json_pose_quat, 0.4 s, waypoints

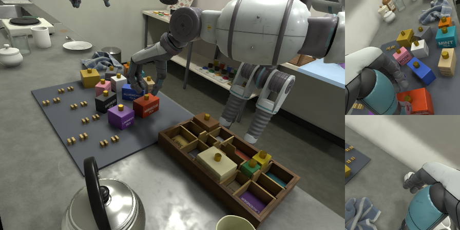R 591 -572 1162, 0 0 -100, 100 0 0, 119, tips 21 -14 152, 30 130 154, 6 130 155. L 656 -40 1000, 1 -1 -100, -50 87 -1, 27, tips 21 -34 153, 34 -81 155, 9 -82 154. Base. Camera 1029 478 1339, -57 -59 -56, -76 64 10
{"right": {"position": [0.591, -0.572, 1.162], "rotation": [0.000, 0.707, 0.707, 0.000], "gripper": 0.119, "thumb": [0.021, -0.014, 0.152], "index": [0.030, 0.130, 0.154], "middle": [0.006, 0.130, 0.155]}, "left": {"position": [0.656, -0.040, 1.000], "rotation": [0.005, -0.257, 0.966, -0.004], "gripper": 0.027, "thumb": [0.021, -0.034, 0.153], "index": [0.034, -0.081, 0.155], "middle": [0.009, -0.082, 0.154]}, "base": [0.000, 0.000, 0.000]}

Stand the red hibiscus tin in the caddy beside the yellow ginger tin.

{"right": {"position": [0.591, -0.572, 1.163]}, "left": {"position": [0.655, -0.039, 0.979], "rotation": [0.004, -0.257, 0.966, -0.008], "gripper": 0.016, "thumb": [0.021, -0.041, 0.153], "index": [0.034, -0.075, 0.155], "middle": [0.009, -0.077, 0.154]}}
